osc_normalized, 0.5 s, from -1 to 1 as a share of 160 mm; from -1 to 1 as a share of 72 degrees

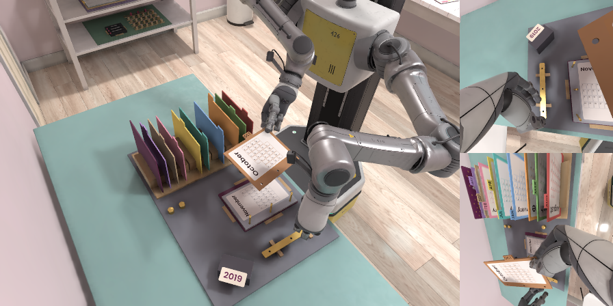R 571 178 183, 79 61 -9, 15 -33 -93, 0, tips 18 46 133, 18 58 135, 7 48 68, -11 47 60. L 634 402 94, -51 -23 -83, -75 -36 56, 32, tips 15 -27 134, 25 -75 135, 7 -75 135, -11 -44 71. Base. Camera 1092 633 853, -43 -51 -75, -77 64 1

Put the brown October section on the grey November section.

[-0.021, 0.178, -0.538, 0.147, 0.124, -0.154, 1.00, 0.000, 0.000, 0.000, 0.000, 0.000, 0.000, 0.000, 0.000, 0.000, 0.000, 0.000, 0.000, 0.000, 0.000, 0.000, 0.000, 0.000, 0.000, 0.38, 0.000, 0.000, 0.000, 0.000, 0.000, 0.000, 0.000, 0.000, 0.000, 0.000, 0.000, 0.000, 0.000, 0.000, 0.000]
